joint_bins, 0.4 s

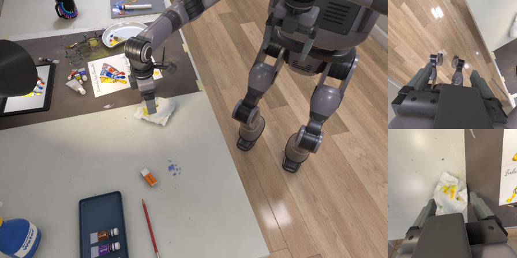R joints 71 29 -51 43 57 -98 47, 592 -372 804, -2 0 -100, -66 -75 1, 84. L joints 111 4 -84 79 -71 101 -101, 403 -21 1023, 0 0 -100, 0 -100 0, 94. Torso joints 283. Camera 1078 93 1522, -51 -31 -80, -51 86 -1

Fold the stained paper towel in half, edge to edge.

127 125 127 121 127 133 116 119 128 128 128 128 128 128 128 255 128
